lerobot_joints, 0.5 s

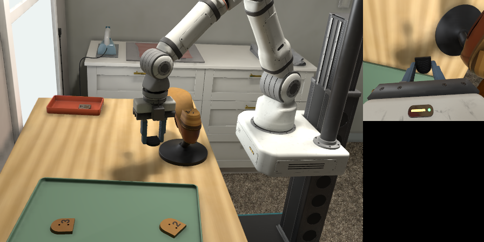R joints -27 26 103 0 50 106, 527 237 103, 1 0 -100, -98 -20 -1, 40. Torso joints 422. Base. Camera 637 1257 653, -17 -89 -43, -99 15 7
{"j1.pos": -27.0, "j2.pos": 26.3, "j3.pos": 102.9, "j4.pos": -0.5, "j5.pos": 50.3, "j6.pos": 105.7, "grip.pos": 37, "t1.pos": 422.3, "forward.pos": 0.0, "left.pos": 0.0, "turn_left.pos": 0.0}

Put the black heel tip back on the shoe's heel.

{"j1.pos": -27.5, "j2.pos": 14.2, "j3.pos": 102.6, "j4.pos": -0.4, "j5.pos": 62.6, "j6.pos": 105.5, "grip.pos": 31, "t1.pos": 422.2, "forward.pos": 0.1, "left.pos": 0.0, "turn_left.pos": 0.0}
